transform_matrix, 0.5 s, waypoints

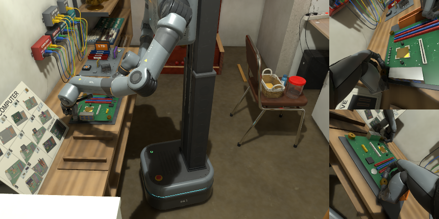R 343 -39 29, 1 -1 -100, 99 16 1, 7, tips 17 30 107, 25 63 108, 6 44 73, -13 41 65. L 558 106 30, 0 1 -100, -33 94 1, 7, tips 17 -30 107, 25 -63 108, 6 -44 73, -13 -40 66. Base. Camera 365 1248 872, -18 -78 -60, -97 23 0
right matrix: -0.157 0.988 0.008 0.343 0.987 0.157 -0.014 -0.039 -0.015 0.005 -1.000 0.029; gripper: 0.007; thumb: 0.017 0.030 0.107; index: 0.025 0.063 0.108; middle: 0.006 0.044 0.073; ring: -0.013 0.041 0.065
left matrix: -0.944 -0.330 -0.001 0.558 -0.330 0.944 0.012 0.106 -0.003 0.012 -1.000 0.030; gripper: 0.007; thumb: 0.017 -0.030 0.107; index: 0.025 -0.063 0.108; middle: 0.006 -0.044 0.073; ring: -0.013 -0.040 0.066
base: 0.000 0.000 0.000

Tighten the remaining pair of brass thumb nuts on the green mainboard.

right matrix: -0.317 0.948 0.005 0.343 0.948 0.317 -0.007 -0.036 -0.008 0.003 -1.000 0.030; gripper: 0.000; thumb: 0.019 0.046 0.101; index: 0.024 0.050 0.102; middle: 0.006 0.044 0.067; ring: -0.013 0.040 0.060
left matrix: -0.878 -0.478 0.004 0.558 -0.478 0.878 0.009 0.106 -0.007 0.006 -1.000 0.029; gripper: 0.000; thumb: 0.020 -0.046 0.101; index: 0.024 -0.049 0.100; middle: 0.006 -0.044 0.070; ring: -0.013 -0.040 0.062
